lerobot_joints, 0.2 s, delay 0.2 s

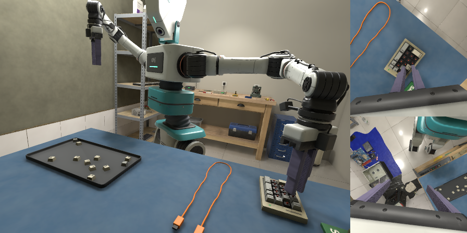R joints 133 40 -101 100 -55 101 -120, 395 -180 325, 0 0 -100, 0 100 0, 128. L joints 84 133 -96 89 95 -79 37, 51 701 50, 0 -1 -100, -99 14 -1, 21. Torso joints 380. Camera 536 881 316, -51 -83 -25, -86 51 8
{"right_j1.pos": 133.4, "right_j2.pos": 40.0, "right_j3.pos": -101.4, "right_j4.pos": 99.7, "right_j5.pos": -54.5, "right_j6.pos": 101.2, "right_j7.pos": -120.0, "right_grip.pos": 100, "left_j1.pos": 83.9, "left_j2.pos": 133.1, "left_j3.pos": -96.3, "left_j4.pos": 89.2, "left_j5.pos": 94.9, "left_j6.pos": -79.3, "left_j7.pos": 37.2, "left_grip.pos": 16, "t1.pos": 379.6}

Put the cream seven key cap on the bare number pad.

{"right_j1.pos": 133.4, "right_j2.pos": 39.9, "right_j3.pos": -101.4, "right_j4.pos": 99.7, "right_j5.pos": -54.5, "right_j6.pos": 101.2, "right_j7.pos": -119.9, "right_grip.pos": 100, "left_j1.pos": 83.9, "left_j2.pos": 132.8, "left_j3.pos": -96.4, "left_j4.pos": 88.1, "left_j5.pos": 94.7, "left_j6.pos": -79.1, "left_j7.pos": 36.4, "left_grip.pos": 0, "t1.pos": 379.6}
